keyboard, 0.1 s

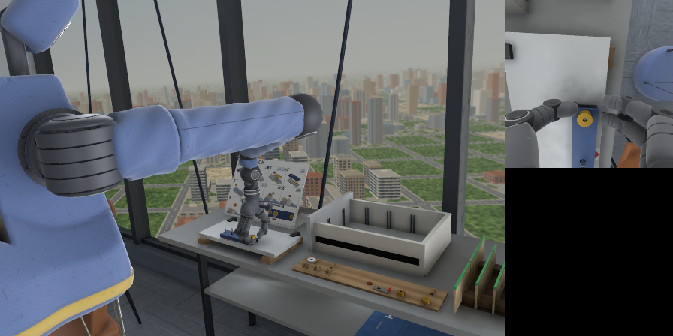R -36 623 1432, -1 100 0, -64 -1 -77, 35, tips 0 -29 158, 15 29 160, -15 29 160. Base. Camera 684, -2 23 97, 100 8 0

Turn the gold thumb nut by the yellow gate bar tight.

> a10 w10 thumb 0 -2 0
